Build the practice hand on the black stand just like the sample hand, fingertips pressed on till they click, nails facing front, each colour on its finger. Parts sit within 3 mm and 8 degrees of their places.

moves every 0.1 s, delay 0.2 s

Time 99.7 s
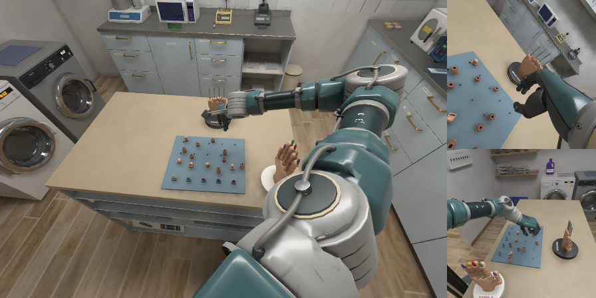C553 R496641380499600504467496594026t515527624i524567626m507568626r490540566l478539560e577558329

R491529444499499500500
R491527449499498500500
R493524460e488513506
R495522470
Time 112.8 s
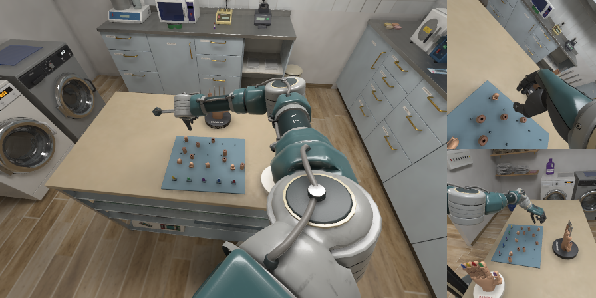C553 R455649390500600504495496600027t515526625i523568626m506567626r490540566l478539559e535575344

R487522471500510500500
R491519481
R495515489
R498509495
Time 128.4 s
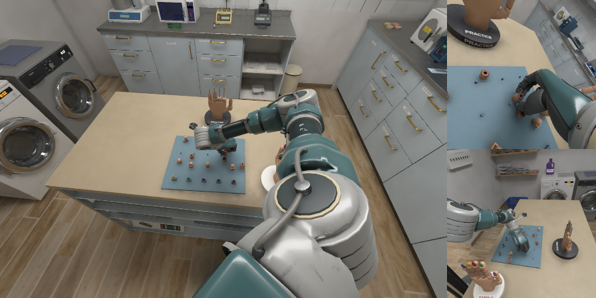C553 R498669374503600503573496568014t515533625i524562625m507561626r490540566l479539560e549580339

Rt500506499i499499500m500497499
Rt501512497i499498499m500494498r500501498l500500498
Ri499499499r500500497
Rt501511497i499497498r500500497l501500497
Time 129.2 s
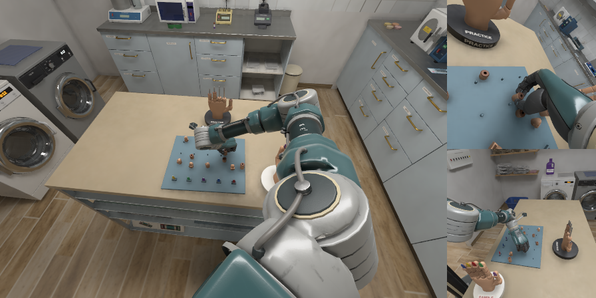C553 R498668374503600503573496568011t515535624i523560625m506560625r490540562l479539556e549580339

R497465526499495501500t501511497r500501497l500500498e506482503
R495459538499490501500l500500498e505479504
R495455547500485500500r500501498l500501498
R495455550500483500500m500493497r500501498
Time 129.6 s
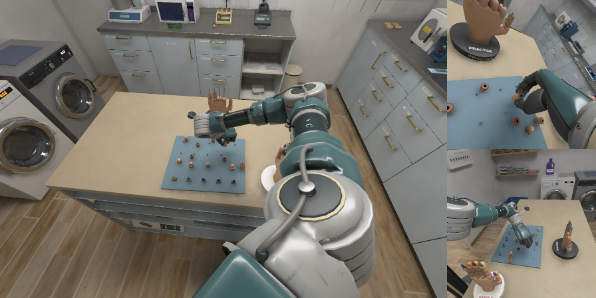C553 R497654384502600502568497574010t515535624i523560625m506561626r490541558l479540553e552573341

R495454552500482500500t501512496l500501499
R494454552500481500500t501513496i499494499m499492497r500501499l500501499
R494454552501480501500t501514495i499494498r499502499
R494455552501480501500
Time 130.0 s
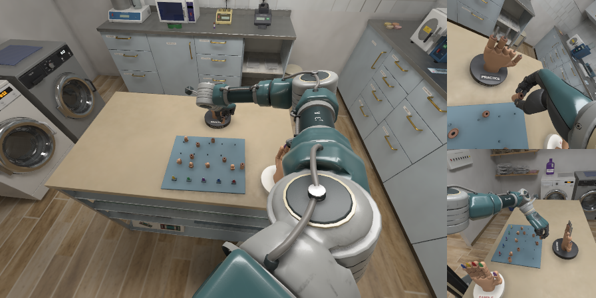C553 R495636405502600502547497588010t515535624i524560625m506560625r490542556l478541551e553566341

R495457550501482501500
R494461545501485500500t501513496
R495468538501488500500e480491506
R495475530501491500500
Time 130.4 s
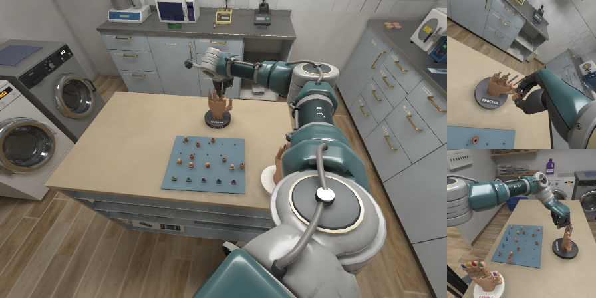C553 R493621424501600502526497596009t515536624i524560625m505560625r490543556l478541551e551563342

R497484522501495500500
R498494513
R499500505
hold
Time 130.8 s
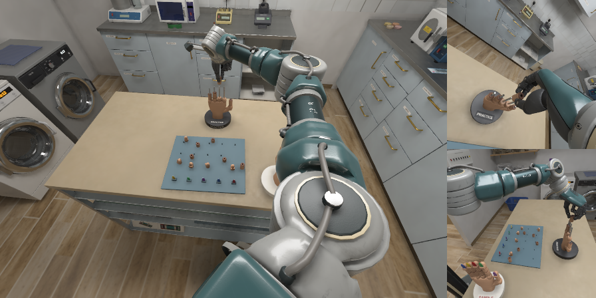C553 R491612436501600503516497599009t515536624i524560625m505560625r490543556l478541551e542560345

hold
R500499498
hold
hold
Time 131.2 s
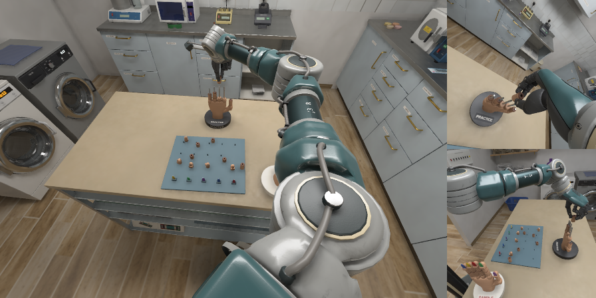C553 R491613437501600503516497599009t515536624i524560625m505560625r490543556l478541551e541561345

hold
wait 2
R500499497t500513496m500492496
hold
hold
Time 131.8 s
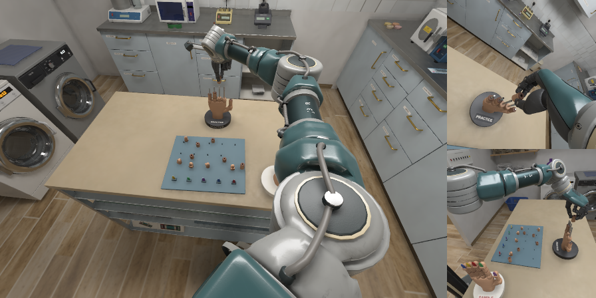C553 R491613437501600503516497599009t515536624i524560625m505560625r490543556l478541551e541561345

hold
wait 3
R500501496499500500500
R500504495498500499500
R500507496
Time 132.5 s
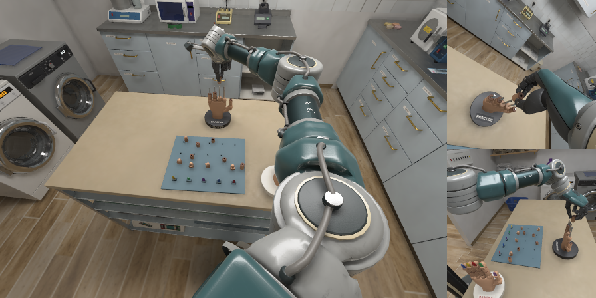C553 R491613437501600503516497599009t515535624i524560625m505559625r490543556l478541551e541561345

R500508497
R500510498
R500513498
R500519498499500497500
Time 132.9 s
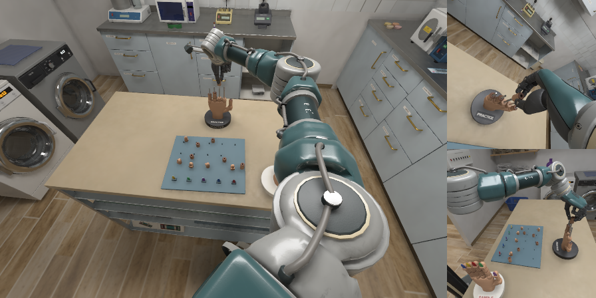C553 R491616436502600501516498599009t515535624i524560625m505559625r490543556l478541551e540562345

R499524498499500493500
R498526498499500490500
R498525498499500489500
R499519498499500492500
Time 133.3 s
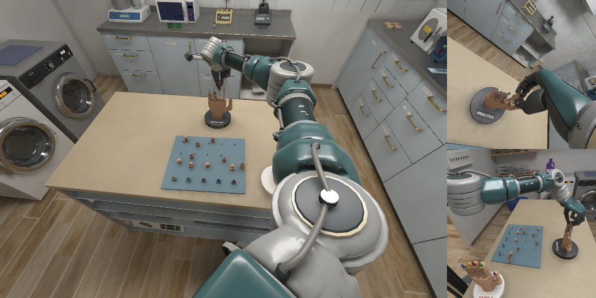C553 R491623436506600500516499599009t515535624i524560625m505559625r490543556l478541551e537564345

R500512498499500496500
R501504498
hold
hold
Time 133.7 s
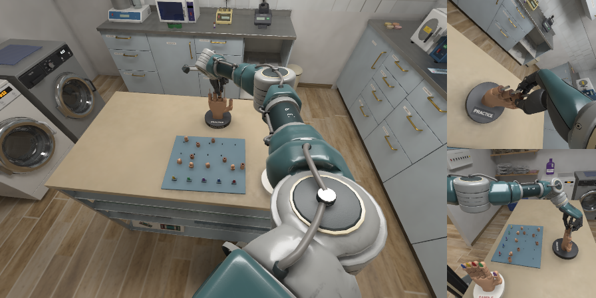C553 R491632436517599499516499599009t515535624i524560625m505559625r490543556l478541551e530568345

hold
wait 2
R501499498
hold
hold
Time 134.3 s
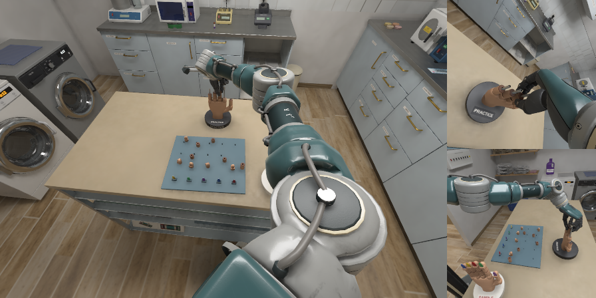C553 R491632436517599498516499599009t515535624i524560625m505559625r490543556l478541551e529568345

Rt500510497i499496499m500494498
R501498497t500503499i500499500m500498499
Rt500499500i500501500m500501500
Rt500499500i500501500
Rt500498500i500502500m500502500
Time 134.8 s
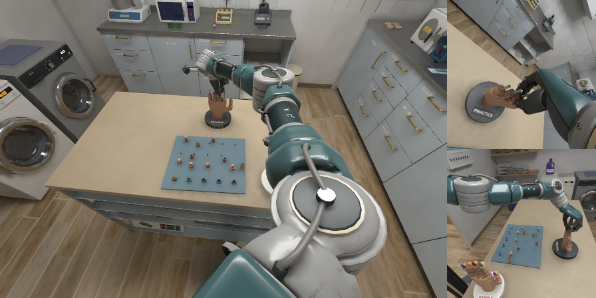C553 R491632436517599498516499599012t515534625i524561625m505560625r490543556l478541551e529568345

Rt500498500i500502500m500502500
Rt500493500i500506500m500506500r500499501l500499501
Ri500506500r500499502
Rt500496500i500504500m501504500r500498506l501498505
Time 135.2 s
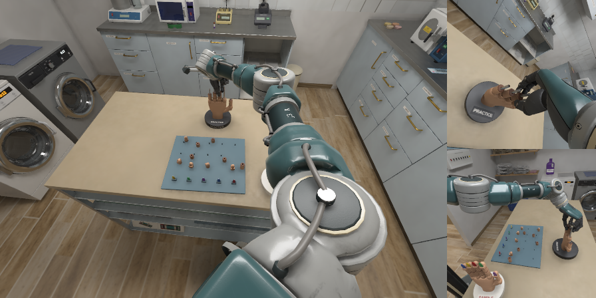C553 R491632436517599498516499599016t515531625i524563625m505562625r490543556l478541551e529568345

R499499498i500501500r500499504l501499504
Ri500499500r500499507
Rl500500502
Rr500499503
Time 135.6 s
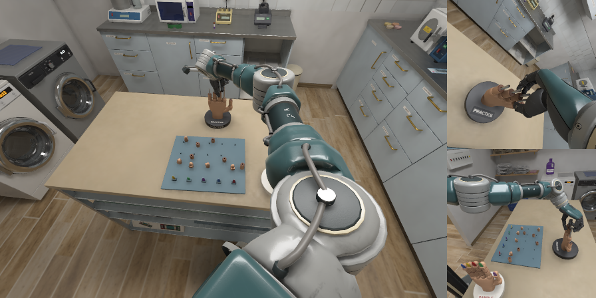C553 R491632436517599498516499599026t515526625i524568625m506567625r490541562l478540555e529568345

R500498497r500500502l500500502
hold
R500495497l501500502
R500489498
R500477496
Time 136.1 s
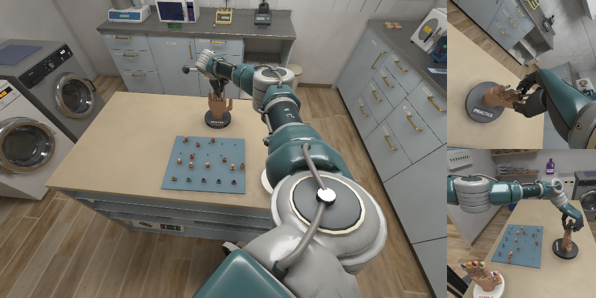C553 R491632436517599498516499599026t515526625i524567625m506567625r490540566l478539558e529568345

R501464493e509485502
R505461485e521482500
R508468474500502501500
R512485462500504501500
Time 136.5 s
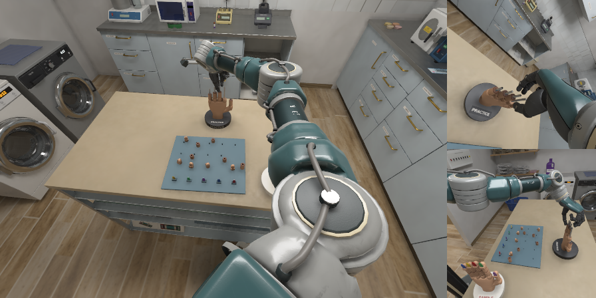C553 R491620434517599499516498599026t515526625i524567625m506567625r490540566l479539559e535563346

R514502453500505502500
R517518446500507502500
R518527442501510503500
R519532439501512504500
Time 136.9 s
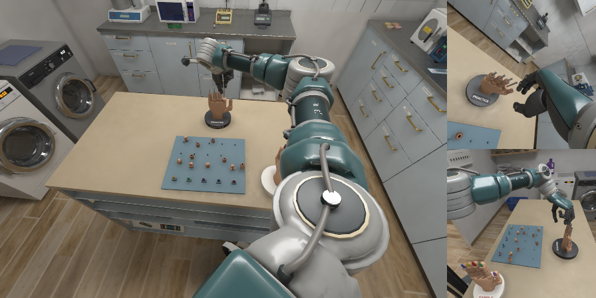C553 R497619417514599499522498597026t515526625i524567625m506567625r490540566l479539559e552561342

R519534439501512504500
R520536439501512504500
R519537439502512504500
R519537439502512504500
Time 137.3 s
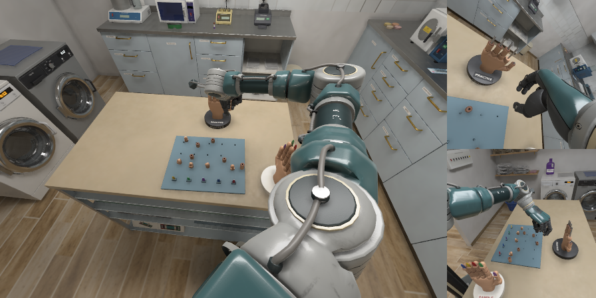C553 R504632394508600500538497593026t515526625i524567625m506567625r490540566l479539559e565562337

R519536439502512503500
R519535442501510503500
R517533446501508502500
R514530455501506502500
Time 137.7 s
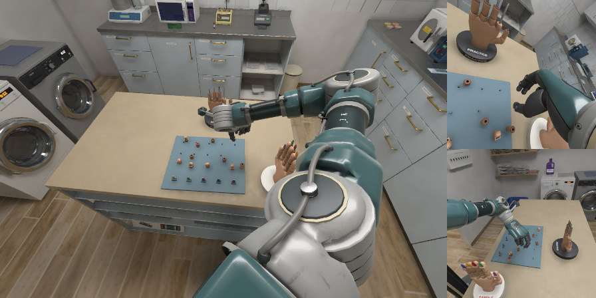C553 R512647371503600502552497585026t515526625i524567625m506567625r490540566l479539559e571563333

R511527466501504501500e497505501
R507523477500503500500
R503516488500501500500
R502510494
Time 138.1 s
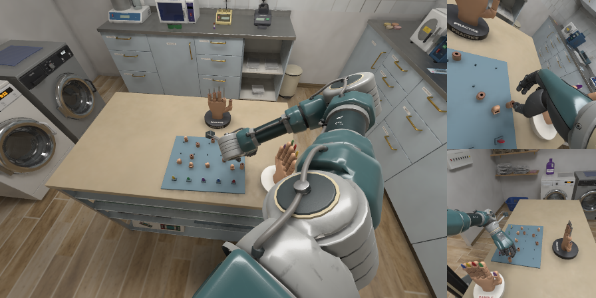C553 R516658358501600503557496582026t515526625i524567625m506567625r490540566l479539559e571565333

hold
R500500498
hold
hold
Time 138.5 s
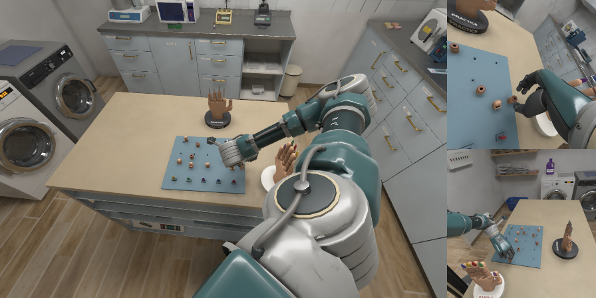C553 R517661356501600503558497582026t515526625i524567625m506567625r490540566l479539559e569566334

hold
hold
R500500500
hold
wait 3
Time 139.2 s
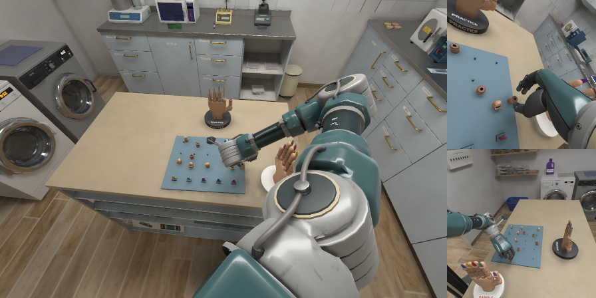C553 R517661356502600503558497582026t515526625i524567625m506567625r490540566l479539559e569566334

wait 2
R501503498
R502508498
R502514499
R502517499
R501514499
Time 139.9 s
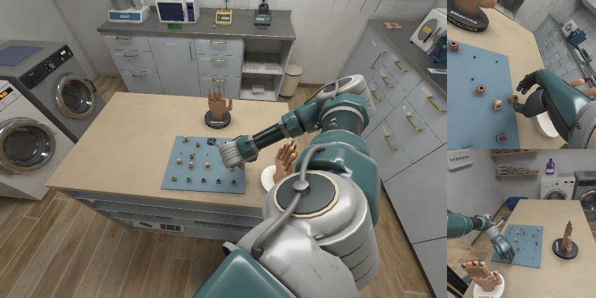C553 R517664356502600503558497582026t515526625i524567625m506567625r490540566l479539559e569567334

R501509498
R500504498
hold
hold
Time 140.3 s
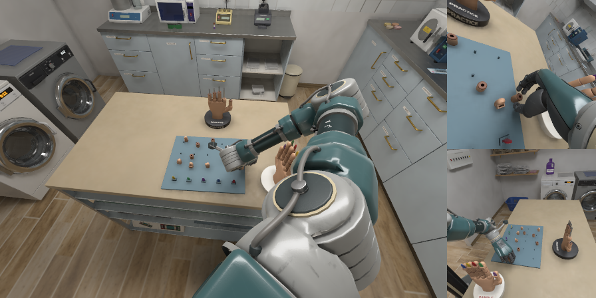C553 R518669356501600503558497582026t515526625i524567625m506567625r490540566l479539559e567570334

R500499499
hold
Rt500506500i500496500m500495500
R500500499
Rt500506500i500496500m500495500
Rt500505500i500496500m500495500
Rt500505500i500496500m500495500
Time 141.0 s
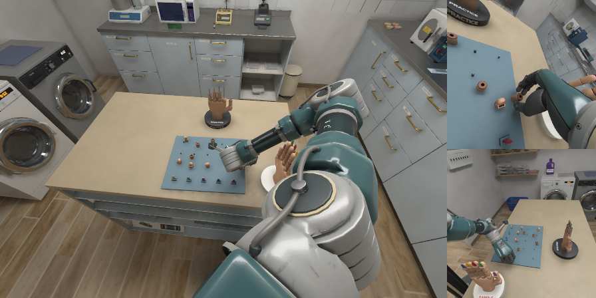C553 R518669356501600503558497582019t515530625i524564625m506564625r490540566l479539559e567570334

Rt500501500i500495500m500494500
Rt501506498i499499500m500498499r500500499
Rt501512495i499497498m500497497r500500497l500500498
Rt502517494i499495498m500495497
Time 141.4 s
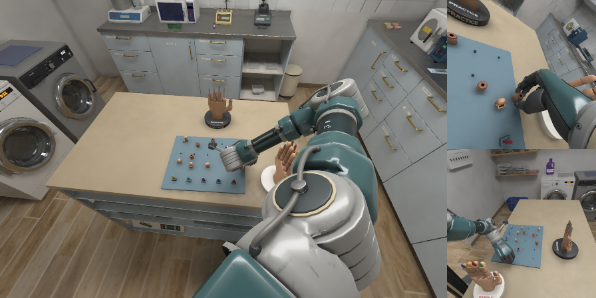C553 R518669356501600503558497582012t515533625i524561626m506559626r490540566l479539559e567570334

Rt501514496m499494497r500500497l501500497
Ri498493498m499493497r500500497
R500498498t501512496i498492497r500500497l501501498
R500493498r500500497l500501498
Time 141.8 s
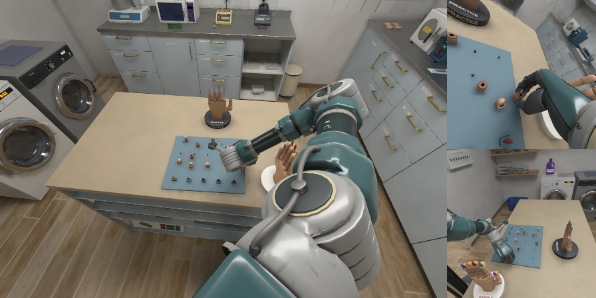C553 R518669356501600503558497582010t515536624i524562626m506560625r490540563l479539557e567570334

R499486500
R497478509i499493498r500501497l500500498
R494472520500499500500
R491466535500495499500t501513496r500501497l500501498
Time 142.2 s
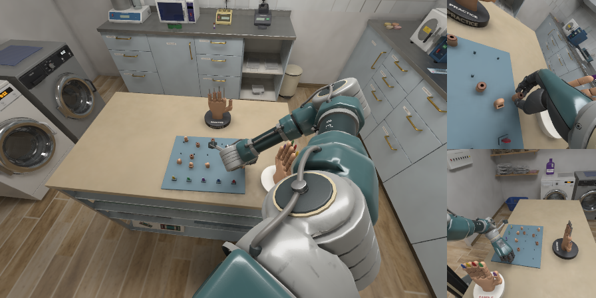C553 R518666356502600503558497582010t515536624i524561625m506559625r490540560l479540554e568568334

R488463547500491500500
R486462554500488500500
R486463556500487501500r500501499l500501499
R486463557500486501500
